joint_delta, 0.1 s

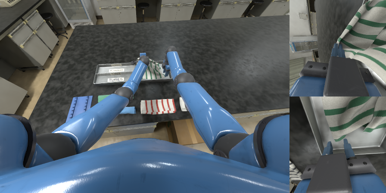R joints -2 60 28 0 -88 -99, 730 -192 823, 1 -1 -100, 98 20 1, 38. L joints -20 50 42 -34 -41 -49, 853 21 897, 85 7 -51, -51 -5 -86, 2. Torso joints 580. Base. Head 0 60. Camera 97 0 1489, 50 0 -87, 0 -100 0

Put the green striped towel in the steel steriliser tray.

R495491511501503439500 L501518454508503501498
